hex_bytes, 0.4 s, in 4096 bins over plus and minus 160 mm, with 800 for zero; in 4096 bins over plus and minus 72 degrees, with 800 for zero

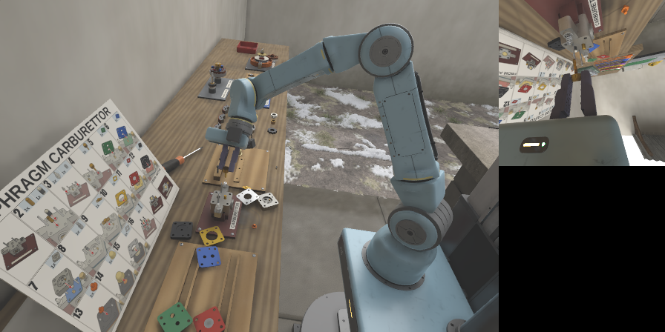R -13 449 585, -18 73 -66, 96 -1 -27, 14. Camera 579, 5 60 80, 100 -8 0

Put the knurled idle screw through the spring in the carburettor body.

8AA7DB87180C7C8810DD4
